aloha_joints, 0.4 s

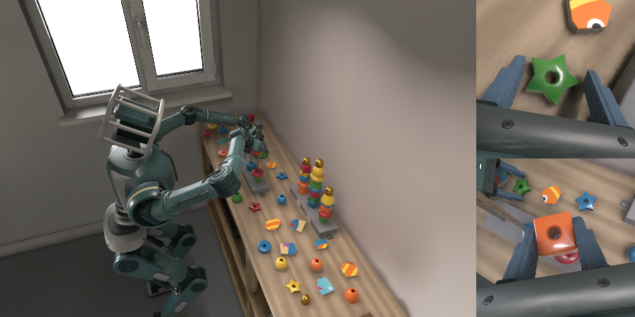R joints 123 24 -109 98 -89 46 43, 544 19 242, 55 42 -72, 61 -79 0, 37. L joints 84 40 -99 54 -44 53 -69, 652 234 22, 31 -62 -72, -90 -44 -1, 64. Torso joints 293. Base. Camera 111 -1122 1166, 22 75 -63, 95 -30 -3
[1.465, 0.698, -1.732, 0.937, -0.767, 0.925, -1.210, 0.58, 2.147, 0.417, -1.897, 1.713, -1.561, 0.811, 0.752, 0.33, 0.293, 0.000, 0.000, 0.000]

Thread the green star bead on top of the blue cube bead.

[1.463, 0.697, -1.732, 0.936, -0.767, 0.924, -1.212, 0.22, 2.108, 0.418, -1.932, 1.749, -1.651, 0.768, 0.821, 0.00, 0.293, 0.000, 0.000, 0.000]
